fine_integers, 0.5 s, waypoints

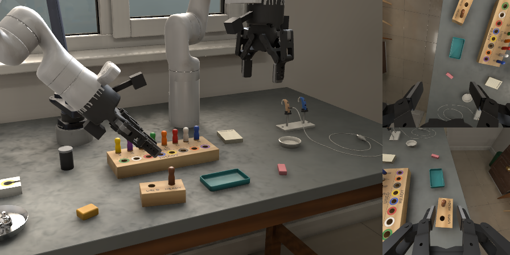R 419 3 127, 29 65 -71, 94 -33 9, 42. L 480 245 246, 7 -7 -99, -100 -1 -7, 85. Camera 1147 -389 457, -78 53 -34, 57 82 0
41897,341,12674,-20928,-15376,-9408,4216,48015,24481,24618,-22207,22154,-1627,8540

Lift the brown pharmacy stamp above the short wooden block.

42689,3618,6896,-20936,-13541,-9782,4217,47986,24165,24402,-22179,22313,-1667,8540
